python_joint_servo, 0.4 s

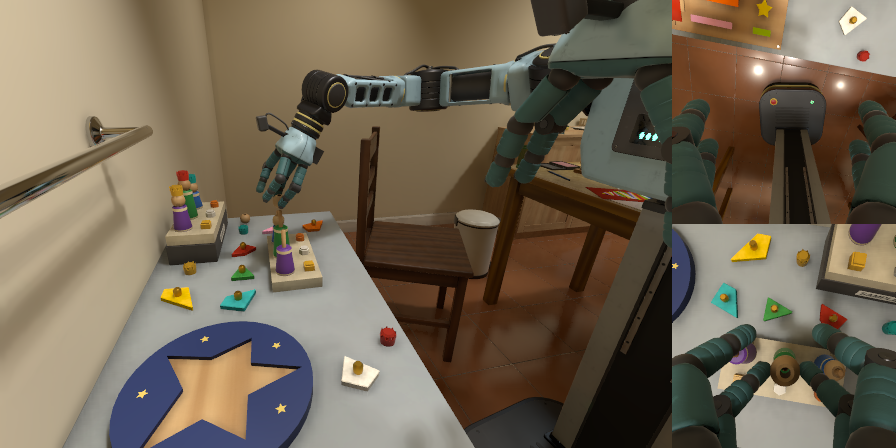R joints 64 76 -65 97 73 -62 112, 565 -424 162, 50 0 -87, 0 -100 0, 43, tips 19 -29 131, 19 30 132, -19 21 133, -19 -19 133. L joints 107 27 -86 98 -73 99 -17, 432 58 296, 0 0 -100, 0 -100 0, 112, tips 19 66 131, 19 -66 131, -19 -66 131, -19 66 131. Torso joints 624. Base. Camera 700 203 368, -37 -84 -39, -92 39 2
right.servo_j([1.117, 1.334, -1.129, 1.693, 1.281, -1.087, 1.948])
right.gripper.move(0.043)
right.move_thumb(0.019, -0.029, 0.131)
right.move_index(0.019, 0.030, 0.132)
right.move_middle(-0.019, 0.021, 0.133)
right.move_ring(-0.019, -0.019, 0.133)
left.servo_j([1.874, 0.473, -1.503, 1.707, -1.274, 1.733, -0.303])
left.gripper.move(0.112)
left.move_thumb(0.019, 0.066, 0.131)
left.move_index(0.019, -0.066, 0.131)
left.move_middle(-0.019, -0.066, 0.131)
left.move_ring(-0.019, 0.066, 0.131)
torso.move(0.624)
base.move(0.000, 0.000, 0.000)

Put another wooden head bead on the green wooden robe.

right.servo_j([1.075, 1.327, -1.148, 1.680, 1.257, -1.029, 1.957])
right.move_index(0.019, 0.030, 0.131)
right.move_middle(-0.019, 0.015, 0.132)
right.move_ring(-0.019, -0.014, 0.132)
